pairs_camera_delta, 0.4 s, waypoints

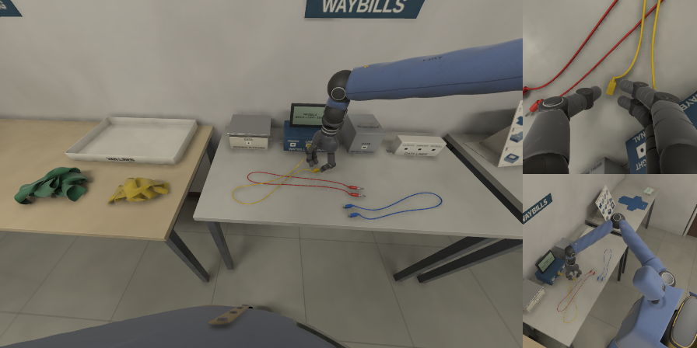R 260 -41 839, 0 68 73, -58 -60 55, 28, tips 0 -26 177, 15 25 178, -15 25 178. Base. Camera 638, 0 -68 -73

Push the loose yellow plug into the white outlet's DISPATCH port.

position x=-9 y=-5 z=+14 rotation rx=-13.3 ry=+16.3 rz=+7.6 grip=-15 thumb thumb_x=+0 thumb_y=+8 thumb_z=+0 index index_x=+0 index_y=-8 index_z=+0 middle middle_x=+0 middle_y=-8 middle_z=+0 | base forward=+0 left=+0 turn_left=+0.1
